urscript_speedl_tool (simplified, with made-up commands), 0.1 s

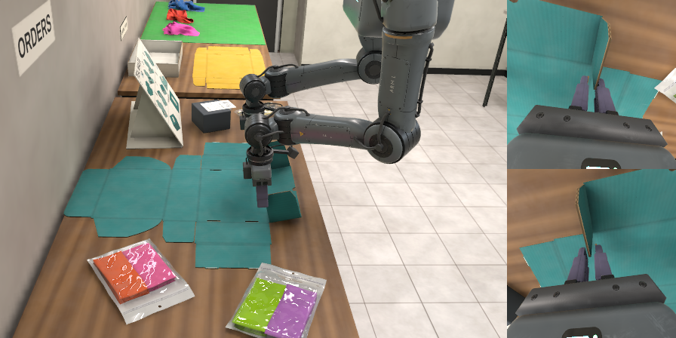R 48 786 1525, 10 99 0, 5 0 -100, 17. L 63 786 1227, 10 99 0, 5 0 -100, 17. Base. Camera 863, 2 49 87, 100 -5 0

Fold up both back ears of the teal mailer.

right: speedl(in_tool([-0.194, -0.074, -0.024, -0.01, -0.11, -0.09]), a=5)
right: rq_move(255)
left: speedl(in_tool([-0.196, 0.077, -0.025, 0.00, -0.08, 0.08]), a=5)
left: rq_move(255)
set_base([0.000, 0.000, 0.00])
